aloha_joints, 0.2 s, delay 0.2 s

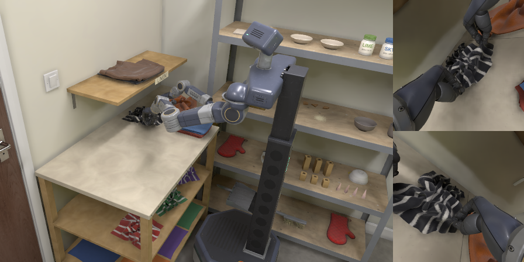R joints -11 42 29 64 -9 -59 -14, 679 -237 854, 11 0 -99, 99 -5 11, 0, tips 15 40 124, 22 50 125, 6 44 123, -13 47 122, -27 49 109. L joints 4 69 -86 51 52 -39 28, 655 -60 850, 9 -5 -99, -86 49 -10, 0, tips 12 -48 122, 21 -45 124, 2 -49 127, -12 -47 122, -28 -49 109. Torso joints 585. Base. Camera -242 1466 1837, 32 -80 -50, -91 -41 7
[0.078, 1.199, -1.509, 0.886, 0.909, -0.683, 0.491, 0.00, 0.012, -0.048, 0.122, 0.021, -0.045, 0.124, 0.002, -0.049, 0.127, -0.012, -0.047, 0.122, -0.028, -0.049, 0.109, -0.193, 0.729, 0.498, 1.122, -0.157, -1.038, -0.239, 0.00, 0.015, 0.040, 0.124, 0.022, 0.050, 0.125, 0.006, 0.044, 0.123, -0.013, 0.047, 0.122, -0.027, 0.049, 0.109, 0.585, 0.000, 0.000, 0.000]

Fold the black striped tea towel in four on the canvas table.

[0.272, 1.168, -1.545, 1.097, 0.776, -0.703, 0.604, 0.00, 0.020, -0.077, 0.104, 0.018, -0.027, 0.114, 0.006, -0.037, 0.119, -0.012, -0.047, 0.122, -0.028, -0.049, 0.109, -0.286, 0.664, 0.480, 1.221, -0.168, -1.021, -0.171, 0.00, 0.020, 0.077, 0.104, 0.018, 0.027, 0.113, 0.005, 0.037, 0.119, -0.013, 0.046, 0.122, -0.027, 0.049, 0.109, 0.586, 0.000, 0.000, 0.000]
